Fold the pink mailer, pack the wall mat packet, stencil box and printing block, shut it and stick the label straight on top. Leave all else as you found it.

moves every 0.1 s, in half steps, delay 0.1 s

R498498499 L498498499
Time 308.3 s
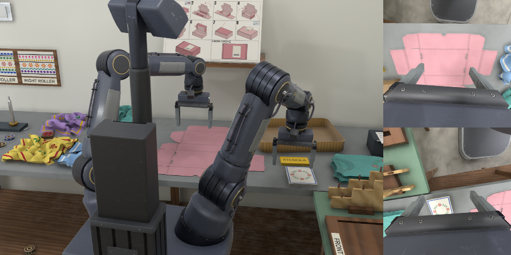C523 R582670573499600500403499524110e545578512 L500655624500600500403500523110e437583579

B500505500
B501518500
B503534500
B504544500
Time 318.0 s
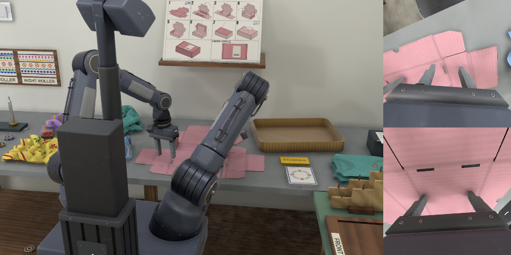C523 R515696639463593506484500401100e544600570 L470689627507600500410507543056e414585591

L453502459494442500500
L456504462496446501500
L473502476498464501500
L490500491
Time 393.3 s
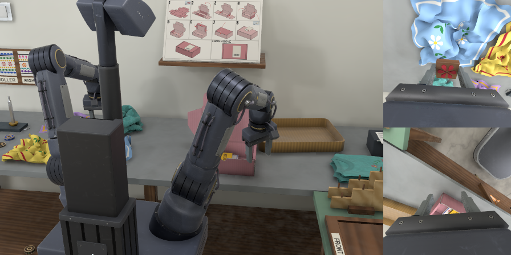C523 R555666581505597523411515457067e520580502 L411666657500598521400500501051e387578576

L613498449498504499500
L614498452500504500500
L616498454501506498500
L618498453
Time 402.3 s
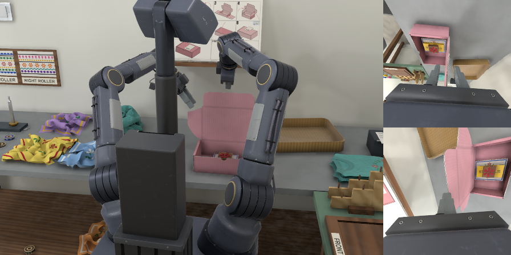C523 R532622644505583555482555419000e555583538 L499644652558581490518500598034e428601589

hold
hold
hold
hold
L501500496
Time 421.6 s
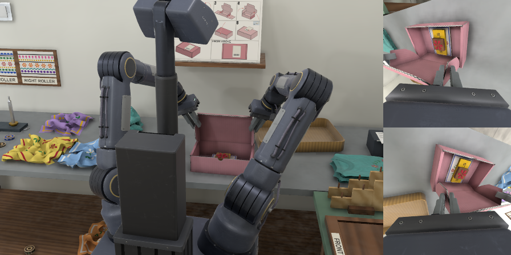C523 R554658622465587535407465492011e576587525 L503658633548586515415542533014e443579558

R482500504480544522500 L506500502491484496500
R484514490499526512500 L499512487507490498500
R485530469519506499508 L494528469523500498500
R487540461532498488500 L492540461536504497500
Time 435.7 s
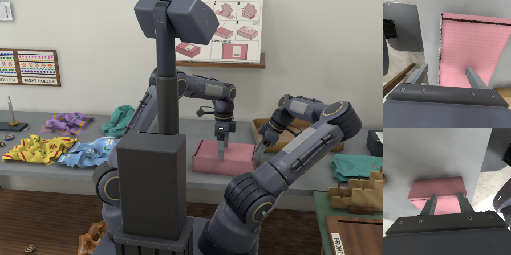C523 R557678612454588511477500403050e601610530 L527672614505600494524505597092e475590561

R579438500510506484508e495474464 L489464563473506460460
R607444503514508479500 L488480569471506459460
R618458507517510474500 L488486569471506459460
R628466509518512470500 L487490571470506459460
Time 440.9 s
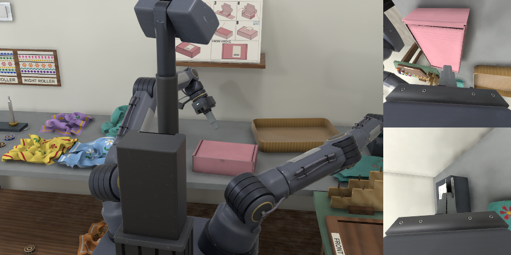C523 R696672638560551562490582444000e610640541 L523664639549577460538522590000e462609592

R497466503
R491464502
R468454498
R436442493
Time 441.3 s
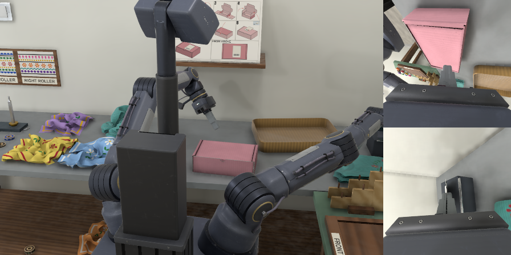C523 R695666639560550562490582444000e609635541 L523664640549577460538522590000e462609592

R412446487e488404445
R392460486e472398451
R379474487e456398462
R378484484499502502500e449410474
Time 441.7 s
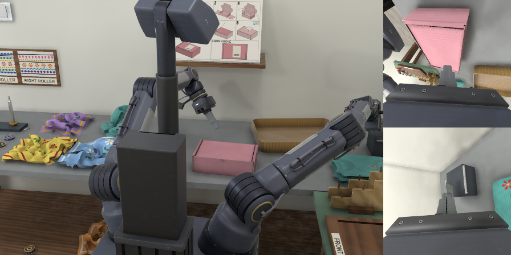C523 R676656636560550562490582444000e603613530 L523664639549577460538522590000e462609592

R374486485e445420479
R376490486e449436482
R375492488500500500500e455448484
R377492488500502500500e462458486
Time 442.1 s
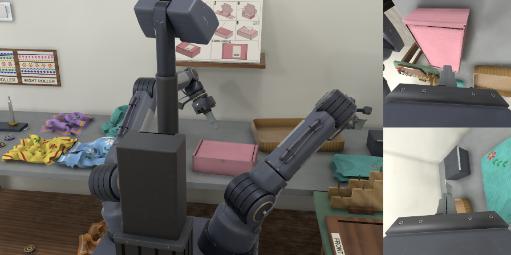C523 R650654633560550562489582444000e591598525 L523664640549577460538522590000e462609592

R375494488
R377496488
R373496487
R377496488
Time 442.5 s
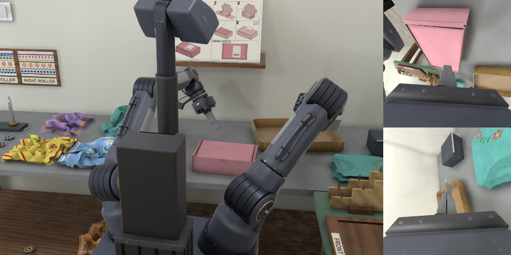C523 R624653630561550561488582444000e584591522 L523664639549577460538522590000e462609592

R375496488500502500500
R375498488
R377498486e485498519
R376500486
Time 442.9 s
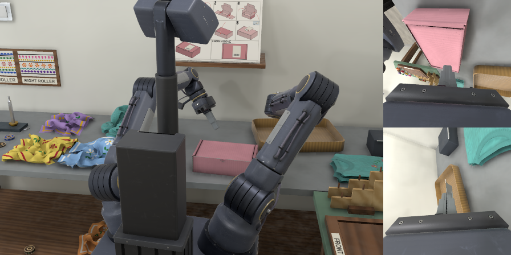C523 R599653628562550561488582444000e579588524 L523664640549577460538522590000e462609592

R377500486
R375500488499502502500
R379502487
R377504488
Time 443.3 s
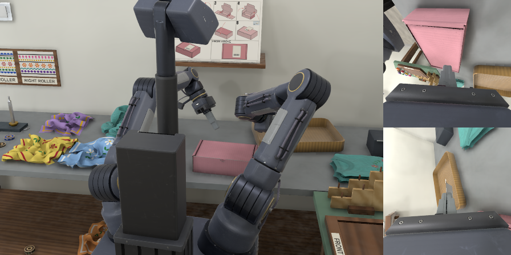C523 R573653625562551560487582444000e574588533 L523664640549577460538522590000e462609592

R379506487e467514570
R377506488e459518576
R379514489500502500500e446522579
R384522492e436526578
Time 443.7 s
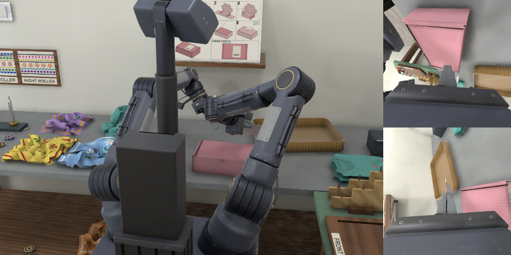C523 R547654622562551560487582444000e565591548 L523664640549577460538522590000e462609592

R415522494
R461510498
hold
hold
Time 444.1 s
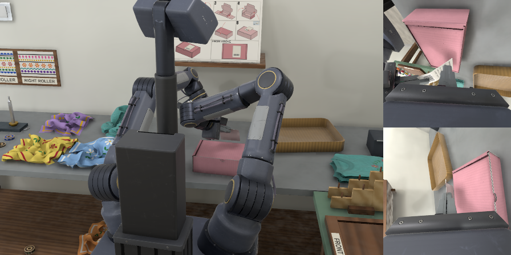C523 R532658622563551559487582444000e558594555 L523664640549577460538522590000e462609592

R501498498
hold
hold
R501498498
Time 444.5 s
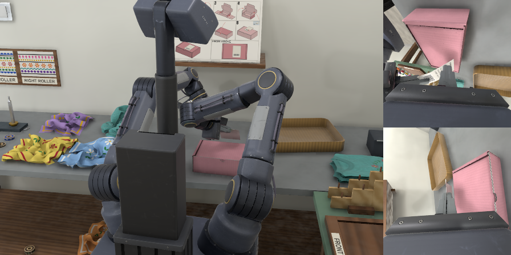C523 R533658622563551559487582444000e558594555 L523664640549577460538522590000e462609592

hold
R501498498
R501498498
hold
R503502497
R510514494502500501500
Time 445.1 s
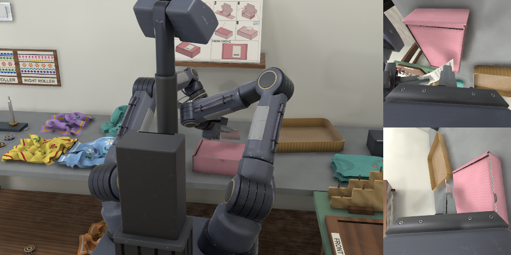C523 R533658622563551559487582444000e559594555 L523664640549577460538522590000e462609592

R514524493502502501500
R510524492
R504520493
R498524485
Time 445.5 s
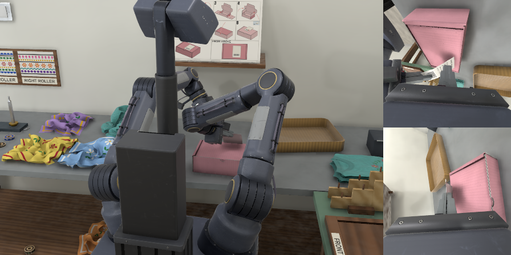C523 R535663620563550559486582445000e559595556 L523664640549577460538522590000e462609592

R494530476
R493534473
R494538478 L505500495
R494538482 L533510484e524508496
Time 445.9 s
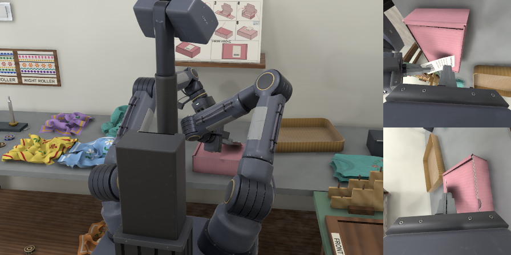C523 R534670616563550559486582445000e557597559 L523664639549577460538522590000e462609592

R497534487 L559522472e537510491
R500524494 L562532469500502500500e537512493
R499514498 L550536474
R499510498 L535542478
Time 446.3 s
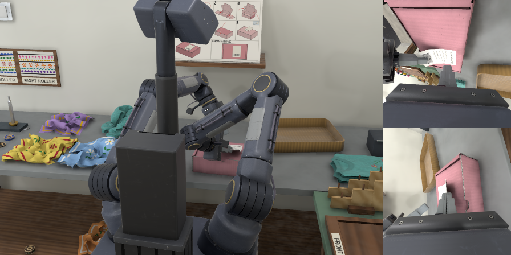C523 R534676614563550559486582445000e556599562 L535670634549577459539522589000e469611590

R499508498 L519542482
L507530489
L502520494
L499516498
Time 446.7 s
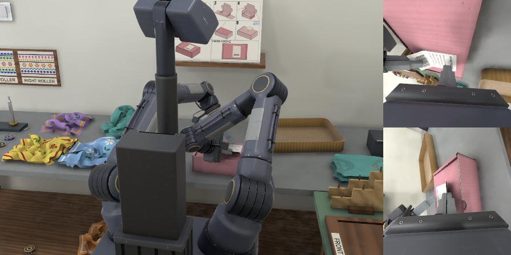C523 R534677614563550559486582445000e556600562 L538677632549577459539522589000e470612590

L498514499
L498508499
hold
hold
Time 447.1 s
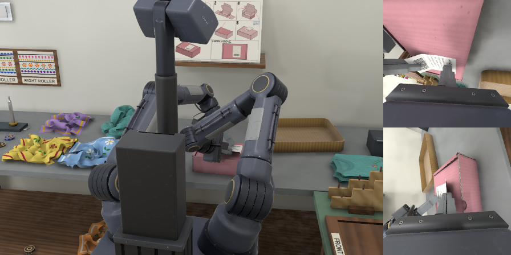C523 R534677614563550559486582445000e556600563 L538679632549577459539522589000e470612591

R499498498500500500510
R499496498500500500509
R499494498
R499494498
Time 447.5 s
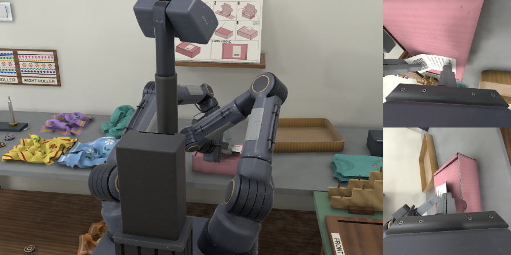C523 R534677614563550559486582445002e556600562 L538679632549577459539522589000e470612591

R496496493e504502501
R490496491e501504502
R489496489
R487494488
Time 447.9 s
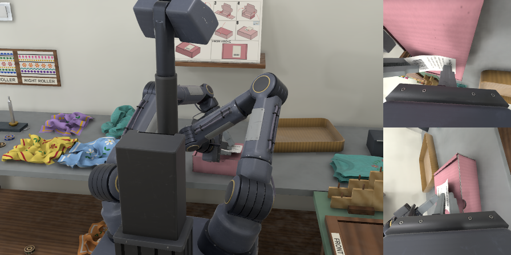C523 R532676613563550559486582445009e556600562 L538679632549577459540522589000e470612591

R480492480
R471488468500500500540 L498502499499500502528
R460472440500500500540 L498490499
R460454415500500500540e464452457 L499476498502498501500
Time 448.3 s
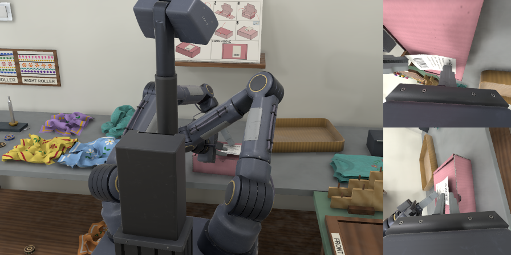C523 R527673606563550559486582445009e552598561 L538678632549577459539523589000e470613591

R489438402500500500540 L495476480509494498500
R522434409500500500540 L492488461516490496500
R528456441 L490498454518488496500
L488500453518486496500
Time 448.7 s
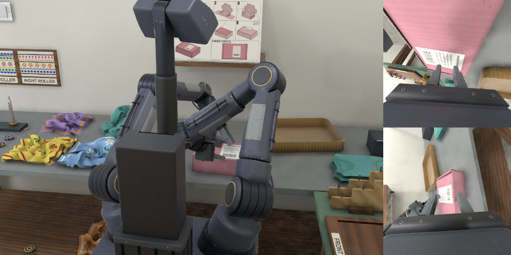C523 R527662589563550560486582445049e553586546 L536675626553579469534514593028e466600582

L487500457518486496500e476442444
R500500500 L488500460516488496500
L493506471511492499500
L497516489
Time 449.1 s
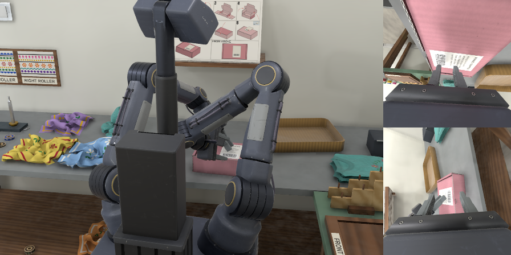C523 R528662589563550559486582445060e553586545 L534676618557580482526503597028e461590573

L499522498500500500500
L498520499501500498500
L501512498509494496500
L501510498515488498500
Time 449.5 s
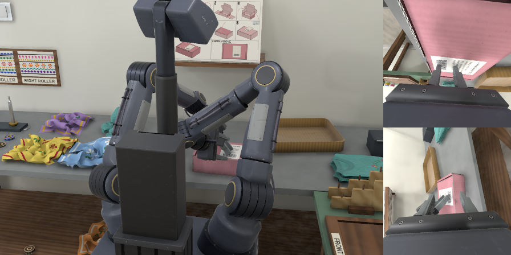C523 R528662589563550559486582445060e553586545 L534679618559580486524500597028e460590573

L499510498513490499500
hold
hold
hold
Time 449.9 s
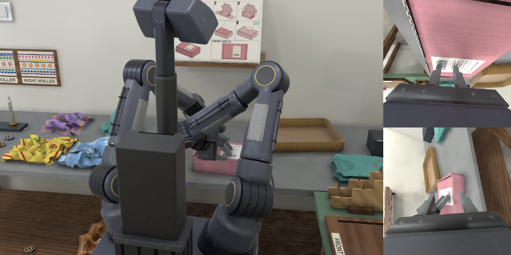C523 R528662589563550559486582444060e553586546 L534679618560580493520494598028e459589571

L499494498499500502532
L499478498
L501462498
L494456498
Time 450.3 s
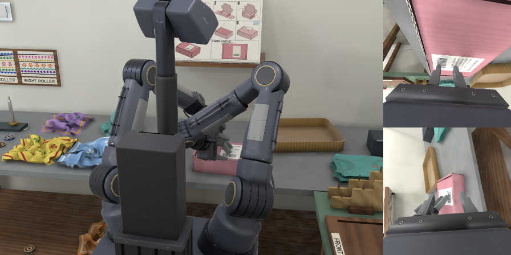C523 R528662589563551559486582444060e553586545 L534674618559580492520495598048e458587569

L471454501
L443450504e463478476
L429448504
L429450502
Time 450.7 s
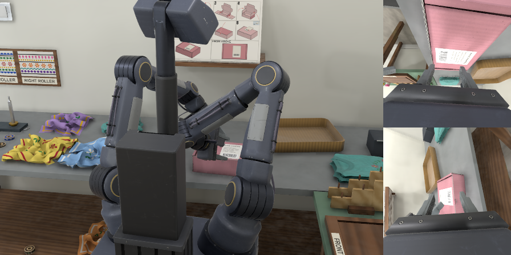C523 R528662589563550559486582444060e553586545 L524665619559580492520495598060e451583564

L428450506
L429450504
L427450503
L433454503
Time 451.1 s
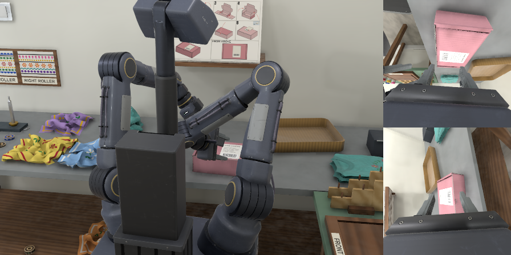C523 R528662589563550559486582444060e553586545 L509655620559580493520494598060e440580559

L460472502
L485488500
L501498498
hold
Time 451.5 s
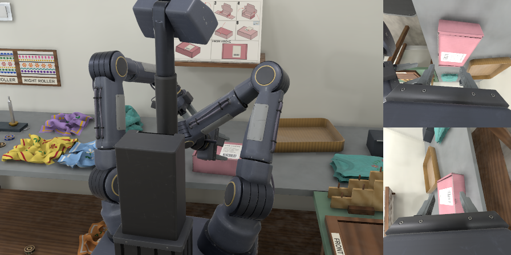C523 R528662589563550559486582444060e553586545 L503651620559580492520495598060e436579557

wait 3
L503498497
hold
L502500499
hold
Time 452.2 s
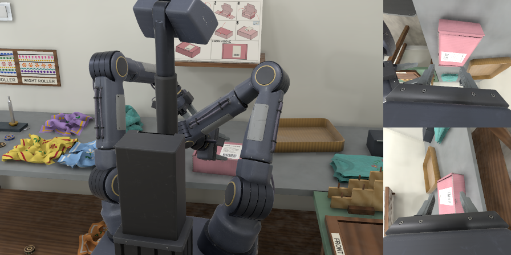C523 R528662589563550559486582444060e553586545 L504651620559580492520495598060e437579558

hold
hold
hold
hold
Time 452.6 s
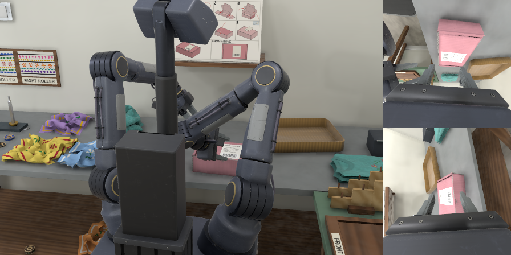C523 R528662589563550559486582444060e553586545 L504651620559580492520495598060e437579558

hold
hold
hold
hold
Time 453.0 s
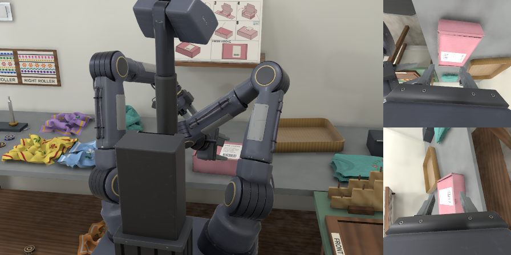C523 R528662589563550559486582444060e553586545 L504651620559580492520495598060e437579558

done
